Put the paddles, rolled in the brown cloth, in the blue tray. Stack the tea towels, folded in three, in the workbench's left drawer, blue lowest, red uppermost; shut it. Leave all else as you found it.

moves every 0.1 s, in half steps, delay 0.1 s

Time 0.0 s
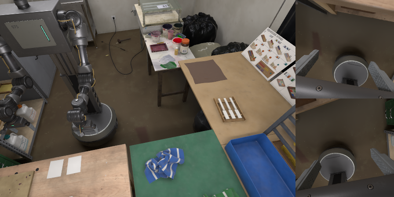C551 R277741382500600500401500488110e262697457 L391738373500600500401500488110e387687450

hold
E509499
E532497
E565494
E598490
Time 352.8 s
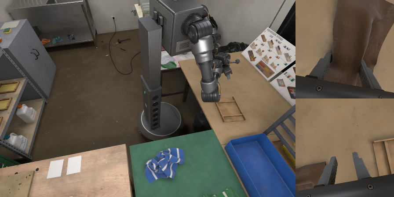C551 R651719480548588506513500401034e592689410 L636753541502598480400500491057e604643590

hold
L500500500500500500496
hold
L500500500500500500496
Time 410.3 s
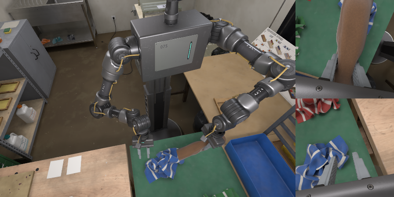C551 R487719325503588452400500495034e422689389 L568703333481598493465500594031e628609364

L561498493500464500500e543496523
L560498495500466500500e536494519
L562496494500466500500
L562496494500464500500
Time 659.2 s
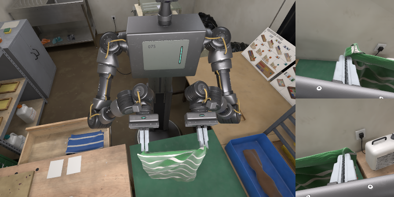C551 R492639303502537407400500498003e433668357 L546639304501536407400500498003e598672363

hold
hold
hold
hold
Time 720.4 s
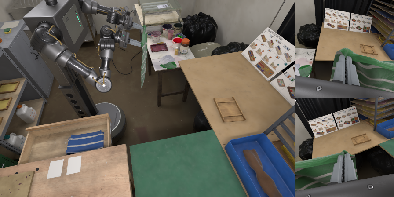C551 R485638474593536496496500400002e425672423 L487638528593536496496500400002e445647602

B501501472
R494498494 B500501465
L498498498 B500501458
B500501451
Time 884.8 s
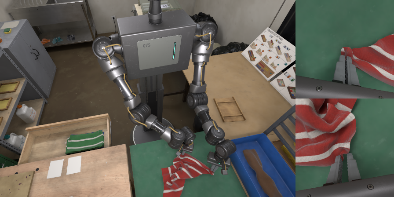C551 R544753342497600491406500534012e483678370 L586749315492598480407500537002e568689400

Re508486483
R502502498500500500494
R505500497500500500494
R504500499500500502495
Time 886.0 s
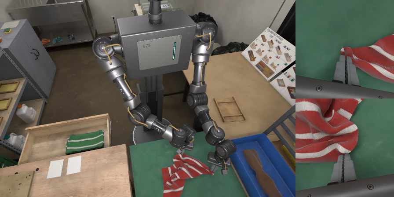C551 R544750342495598483405501531002e482677369 L586749315492598480407500537002e568689400

hold
hold
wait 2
R500498500
hold
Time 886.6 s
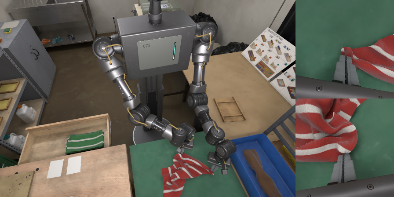C551 R543749341494598481404500530002e482678369 L586749315492598480407500537002e568689400

hold
R483490492498498502500 L488490506500496500500
R467482482498496502500e475518511 L479480512498490500500
R460478479498494502500e469524518 L472476514498490502500
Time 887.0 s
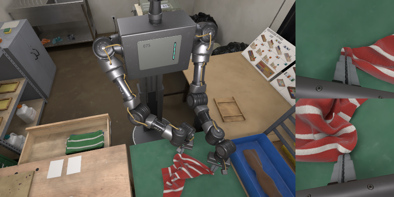C551 R542748341494598480404500529002e481679369 L586748315492598480407500536002e568689401

R457478480498494502500e474526523 L472476514500490502500
R460478479498496502500e480526526 L472478514500490500500
R460480477498496502500e484524527 L477480513500490500500
R462478477496496501500e488520528 L477478513500490502500
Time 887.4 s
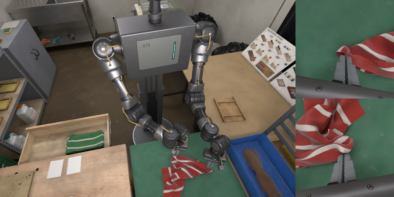C551 R533743336495598479403500525002e475684374 L580743318494597478404500528002e566691405

R465480482496496501500e490516526 L477480511498490502500
R479490491e489514520 L484486507
R492498498500500502500e484514517
Re480514516
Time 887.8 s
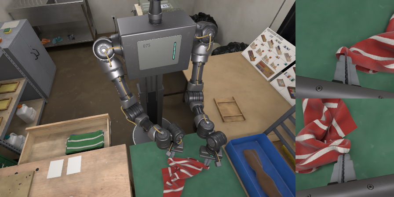C551 R526739332495597477403501523002e473688380 L575739321495597476402500522002e566693409

Re479512514
Re479510512
R500498500e479510510
Re480510508
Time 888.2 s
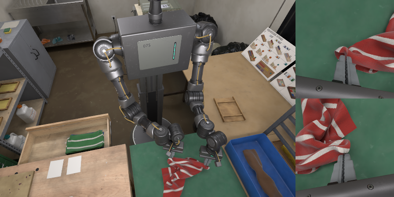C551 R526739332494597477403499523002e469691383 L575739321494597477403500522002e566693409

hold
Re483506504
hold
Re485504503
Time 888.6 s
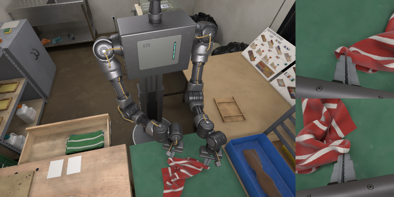C551 R526739332494597477403500523002e465692384 L575739321494597477403500522002e566693409

R493490496496494499500 L492490506498496500500
R479472491490486500500 L483470513492488500500
R470458487487482501500 L476458517487482501500
R466454486487482503500 L471454520485480501500
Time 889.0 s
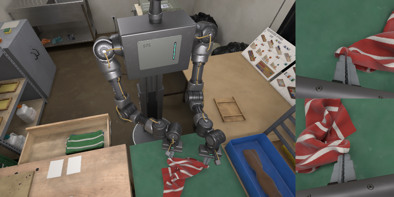C551 R524736331496596473402501518002e461693385 L574736322496596474402501518002e566694411

R469454485485482501500 L471454520485480501500
R471456483485480501500 L473456519487480501500
R469454483485480503500 L473454519487480501500
R471454485487480503500 L473454519487480503500
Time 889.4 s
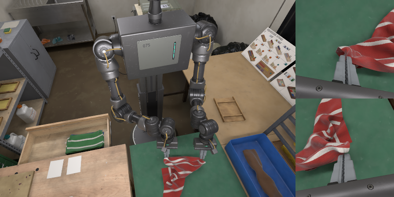C551 R517725328500592462400501501002e451695385 L567725327501593462400501501002e578697418

R473450484485484501500 L477448513485484503500
R481440483482488498500 L480438506482488500500
R488434481478490497500 L486432499480490498500
R492432480478490497500 L488430497478490497500
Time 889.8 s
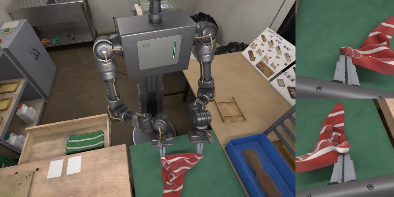C551 R512715325505588453400500491002e447695384 L562714329505588452400500490002e591694416

R490434479478490497500 L489430495478490497500
R490432479478490497500 L489430495480492498500
R488432481480490498500 L486430497480492498500
R487430483480490496500 L484428498478490497500
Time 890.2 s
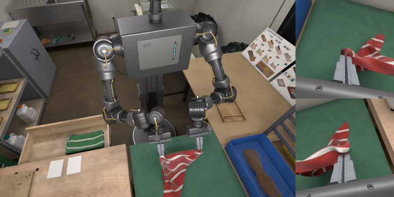C551 R510698320511577438402500482002e441692378 L559698329512578438402501482002e614676399

R491446486482492496500 L490444498484492498500
R497474493 L496472499
L498494500498500500500
L500498498
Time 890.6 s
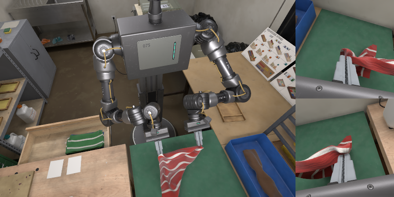C551 R508689317516571431403500478002e439691376 L557689329515572432403500477002e618668393

hold
hold
hold
L498498500
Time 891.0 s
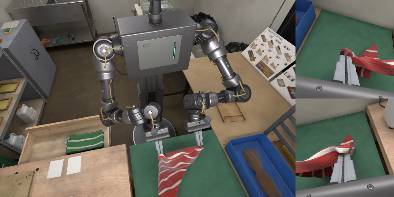C551 R508689318516571431403500478002e439691376 L558689329516571431403500478002e618667392

hold
R500500500 L500498500
hold
hold
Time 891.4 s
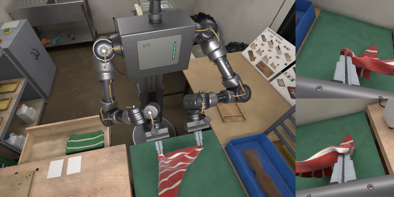C551 R508689318516571431402500478002e439691376 L557689329516571431403500478002e618667392

hold
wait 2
R499470496494500499500 L501470496494500499500e508476481
R500442490486500497500 L502442490486500497500e514456466
R501432488484500497500 L503432488484500497500e514454466
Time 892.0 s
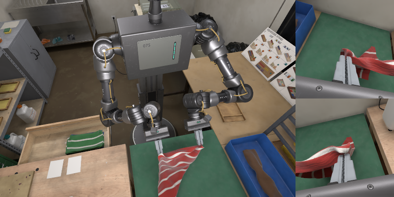C551 R508683316517567428403500478002e440690374 L558682328516567428403500478002e620662388

R501432488484500497500e507480467 L503432488486500497500e509456469
R501430488484500497500 L503430488486500497500e506458473
R498430489484500497500 L500432490484500497500
R500430490484500497500 L500432490484500497500
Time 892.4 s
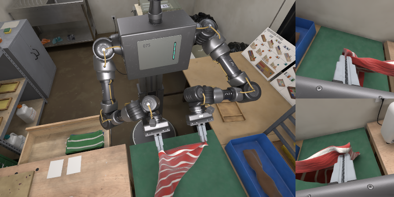C551 R508668314518558421403500478002e442686367 L558667325518558421402500478002e622653382

R500432490484500497500 L502432490484498497500
R500438490486500497500 L502438490486498497500
R500444492488500497500 L502444492488500497500
R501446494488502497500 L501446494488500497500
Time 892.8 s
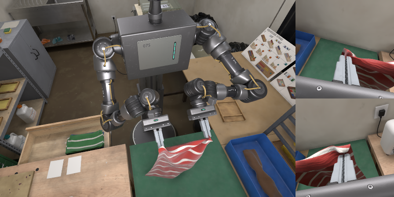C551 R508654312520549415403500478002e445682361 L558654323519550415403500478002e622646378

R501446494488500497500 L501446496488500497500e502464482
R501446494488500497500 L501446494488500497500
R501446494488500497500 L501446494488500497500
R501446494488500497500 L501446494488500497500
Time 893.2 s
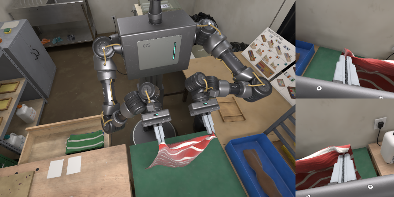C551 R509642311520542411402500478002e449677356 L559642322520542411402500478002e622639375

R499446494488500497500 L501446494488500497500
R499446496488500497500 L501446494488500497500
R501446496488500497500 L501446496488500497500
R501446494488500497500 L501446496488500497500e501464488
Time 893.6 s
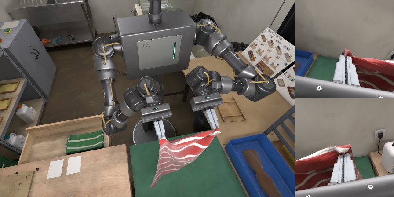C551 R509632309521535409402500478002e451674352 L559632321520534408402499478002e622635373

R501450494488500497500 L503450497491498496500
R500468498 L503468497495498497500
L500488498498500500500
L500498500
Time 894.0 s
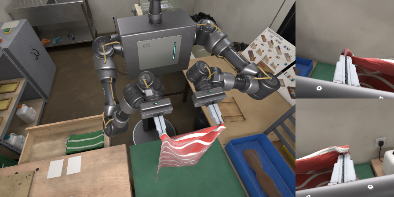C551 R509624309521529407402500478002e454669348 L559623320522529407403500477002e621629371

R500500500
hold
hold
hold
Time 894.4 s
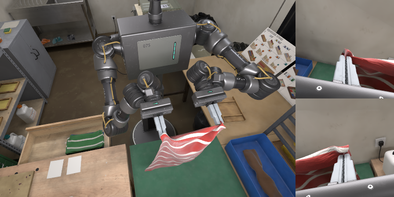C551 R509624309521529407402500478002e454669348 L559623320521529407403500478002e622629371

L500502502
hold
hold
hold
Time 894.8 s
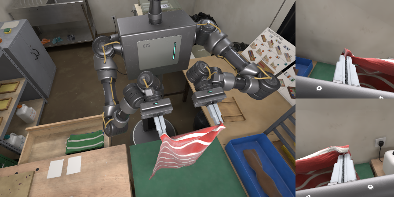C551 R509624309521529407402500478002e454669348 L559624320521529407403500478002e622629371

hold
hold
hold
hold
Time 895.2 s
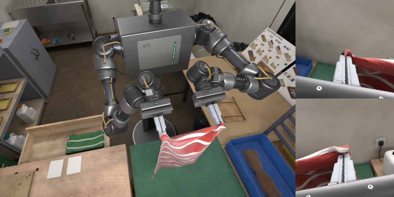C551 R509624309521529407402500478002e454669348 L559624320521529407403500478002e622629371

hold
hold
hold
hold
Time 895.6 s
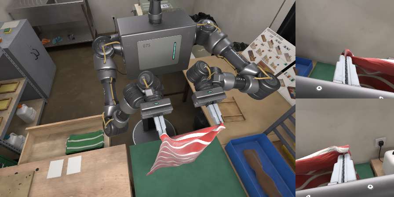C551 R509624309521529407402500478002e454669348 L559624320521529407403500478002e622629371

hold
hold
R500508498502500500500 L500500498502500500500
R500518498504500501500 L501500496504500501500
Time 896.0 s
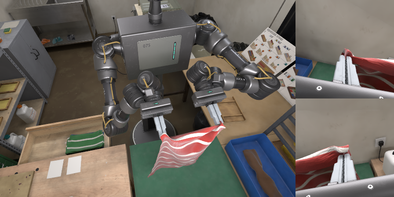C551 R509624308521529407402500478002e453669348 L559624320521529407403500478002e622630371

R503522497506500501500 L499502496504500501500
R503522497506500501500 L499502496504500501500
R503522497506500501500 L499500496506500501500
R500520498 L498500498506500501500
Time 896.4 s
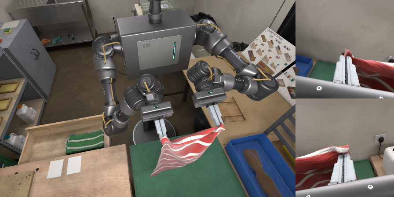C551 R509629308521533408402500478002e453671350 L559624319521533408402500478002e621631371

R500512500502500500500
L500500500
hold
hold
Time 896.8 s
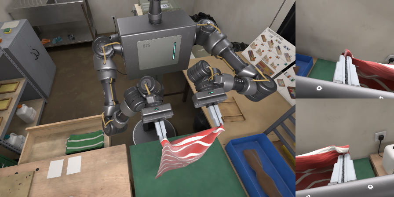C551 R509631307521534408402500478002e452672351 L559624319521534408402500478002e620632370

hold
hold
hold
hold
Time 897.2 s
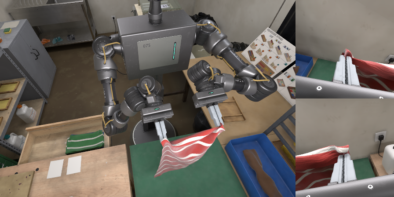C551 R510631307521534408402500478002e452672351 L559624319521534408402500478002e620632370

hold
hold
hold
hold
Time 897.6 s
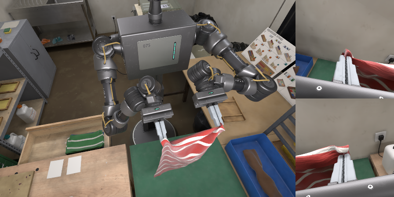C551 R510631307521534408402500478002e452672351 L559624319521534408402500478002e620632370

hold
hold
hold
hold
hold
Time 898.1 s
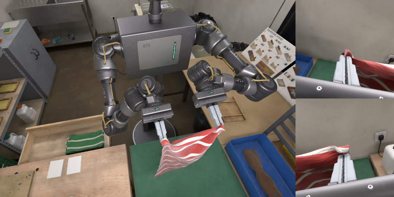C551 R510631307521534408402500478002e452672351 L559624319521534408402500478002e620632370

hold
hold
hold
B500500501
B498500505
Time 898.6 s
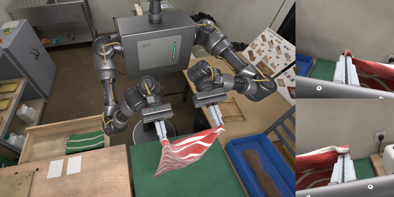C551 R510631307521534408402500478002e452672351 L559624319521534408402500478002e620632370

B494500513
B490500521
R503496505 B486500529
L502498507 B482499537
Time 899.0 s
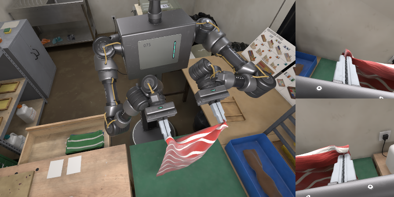C551 R515631310525534409403500474002e455672351 L564624324525535409404500474002e622632377

R503498505 L502498507 B479499545
B476499550
B473499556
L499498502500498500500 B470498562
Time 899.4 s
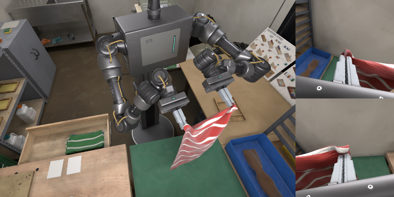C551 R535631325539534415409500459002e469672356 L581624346539535415409500458002e629632410

B468498567
R500498504 B465498572
B464498574
L498500503 B462497579
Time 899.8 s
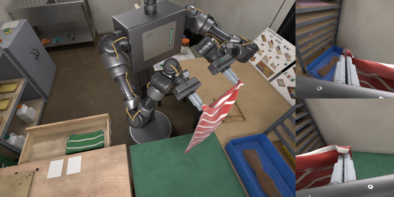C551 R556631349557534425420500440002e486672365 L597624380557535425421500439002e630632452

R497498500500498500500 B462497580
B460497582
B460497581
L497498500 B460497582
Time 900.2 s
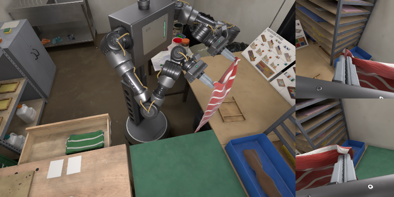C551 R572631377572534439436500424002e498672375 L605624416572535440436500424002e624632487

B461497581
B461497580
B463497578
B465497574
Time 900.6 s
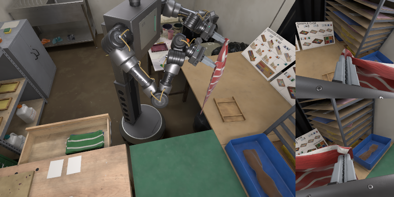C551 R582631413584534459456500410002e511672393 L604624459584535459456500410002e605632533

B466497571
B467497565
B470498560
B473498553
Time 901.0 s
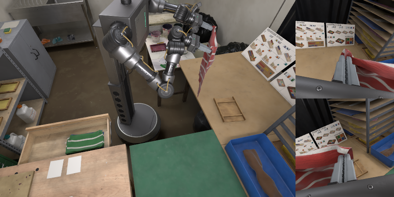C551 R584631444591534478477500403002e519672410 L596624494591535478477500403002e580632567

L501500496 B477498548
R503502495 B480498542
R501502496 B484499533
L502500496 B487499527
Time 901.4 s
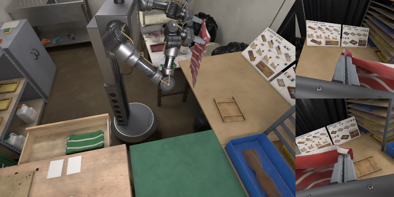C551 R580631466594534492491500400002e521672425 L585624517594534492491500400002e555632590

B490499521
B494499514
R502500498500502500500 L502500498 B497499506
B494499502
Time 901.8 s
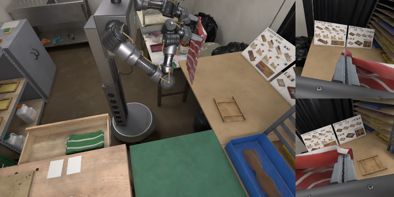C551 R578631472594534496495500400002e521672428 L581624523594534496495500400002e548632594

L504502498 B486499501
B475499499
B466499496
B457500494
